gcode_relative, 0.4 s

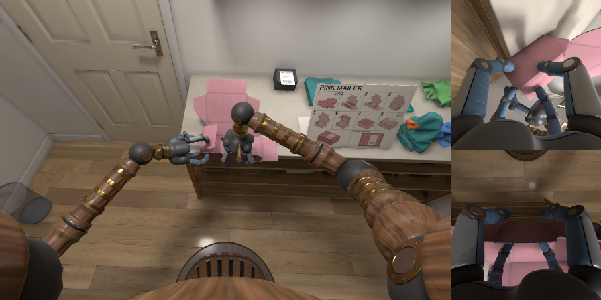R 585 -51 844, -5 3 -100, 73 68 -1, 96, tips 0 -55 179, 55 0 179, 0 61 179, -57 1 178. L 606 111 890, 47 -65 -60, 86 50 12, 72, tips 0 45 179, 46 0 179, 0 -46 179, -46 0 179. Base. Head 0 58. Camera 104 1 1678, 53 0 -85, 0 -100 0

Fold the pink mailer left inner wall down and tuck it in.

T1 G91 G1 X-15.5 Y0.8 Z26.7 A0.0 B-2.1 C-0.2 S90.8
T1 M100 (middle) 0.1 -5.6 -0.1
T1 M100 (ring) 7.3 -1.4 -1.2
T2 G91 G1 X0.0 Y0.0 Z0.0 A0.0 B0.0 C0.0 S70.5
T2 M100 (ring) 0.9 -1.0 -0.4
